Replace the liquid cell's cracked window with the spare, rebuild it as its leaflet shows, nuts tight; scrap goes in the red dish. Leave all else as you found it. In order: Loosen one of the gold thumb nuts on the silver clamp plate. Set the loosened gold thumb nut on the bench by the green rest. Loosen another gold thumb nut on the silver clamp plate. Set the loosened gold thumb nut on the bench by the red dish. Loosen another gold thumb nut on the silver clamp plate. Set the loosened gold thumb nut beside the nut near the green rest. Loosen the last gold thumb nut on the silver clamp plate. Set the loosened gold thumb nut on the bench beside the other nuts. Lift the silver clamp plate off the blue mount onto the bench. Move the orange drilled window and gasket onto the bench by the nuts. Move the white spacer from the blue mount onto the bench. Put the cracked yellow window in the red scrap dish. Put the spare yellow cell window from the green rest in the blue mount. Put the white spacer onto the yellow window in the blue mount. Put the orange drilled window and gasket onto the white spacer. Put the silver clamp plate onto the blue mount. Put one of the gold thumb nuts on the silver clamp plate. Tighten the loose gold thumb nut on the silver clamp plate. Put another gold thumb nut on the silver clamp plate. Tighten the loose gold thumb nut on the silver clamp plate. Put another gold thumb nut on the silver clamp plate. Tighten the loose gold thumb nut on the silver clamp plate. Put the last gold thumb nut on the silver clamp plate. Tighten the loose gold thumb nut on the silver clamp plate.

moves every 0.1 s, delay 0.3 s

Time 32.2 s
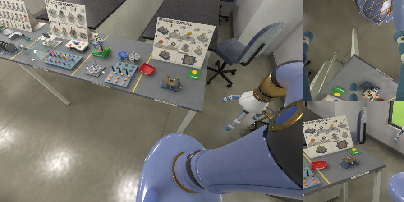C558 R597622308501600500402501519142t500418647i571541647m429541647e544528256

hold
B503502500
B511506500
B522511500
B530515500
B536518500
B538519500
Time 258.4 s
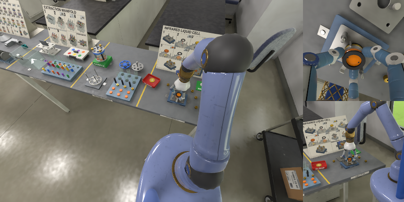C558 R548662365500600501595501468036t500474646i523512646m477513646e543544306

hold
hold
hold
hold
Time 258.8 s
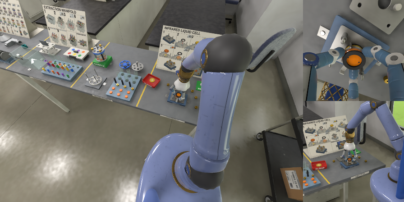C558 R548663365500600500595500468037t500474646i523513647m477513646e543544306

R501498499
R501495499
R501492498
R501491498499500500500
hold
Rt500504499i495497498m506497498
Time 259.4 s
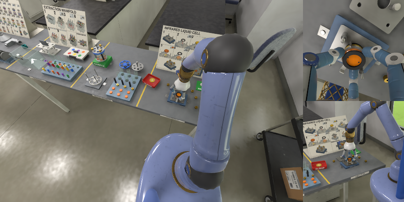C558 R548662365500600501595501468036t500474646i522513647m477513646e543544305

hold
hold
R499500501
R499502502
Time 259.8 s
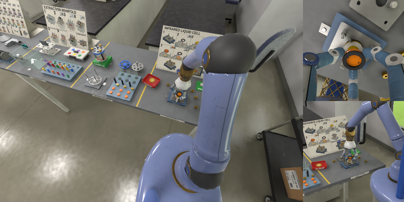C558 R548660364500600500595500468037t500474646i521514647m476513646e543543304

R499504501
R500504500
R500503500
R500503500
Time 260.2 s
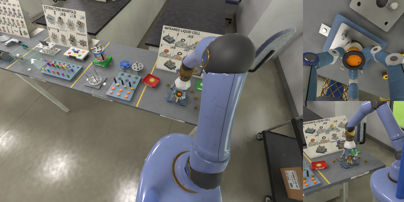C558 R548660365500600500595500468037t500474646i522514647m476513646e543543305

R500502500
R500502499
R500502499
R500502500t500505498i494497498m507497498
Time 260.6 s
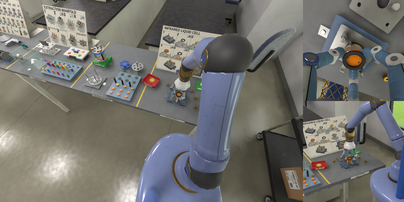C558 R548662365500600500595500468037t500474646i522514647m476514646e542544306

R500502500i492497498m507496498
Rt500506497i492497497m508496497
R500501499t500506498
Ri491497497
